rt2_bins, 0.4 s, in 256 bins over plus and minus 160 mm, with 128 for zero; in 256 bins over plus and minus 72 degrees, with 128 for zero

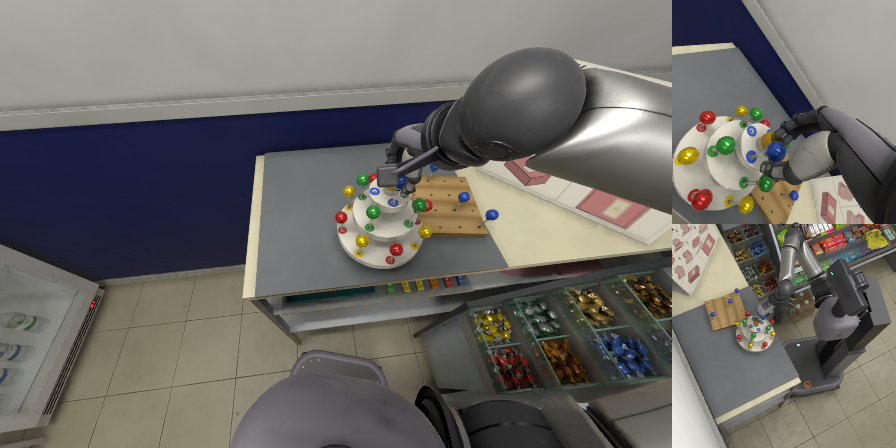R 393 -47 245, 4 -1 -100, 94 33 4, 33, tips 12 16 105, 20 62 105, 5 62 106, -8 35 51. Base. Head 9 56. Camera 120 10 511, 55 9 -83, 16 -99 0

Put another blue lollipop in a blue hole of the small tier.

0 132 122 144 128 128 128 149 128 128 128 128 128 128 128 128 128 128 127 130 128 128 128 128 128
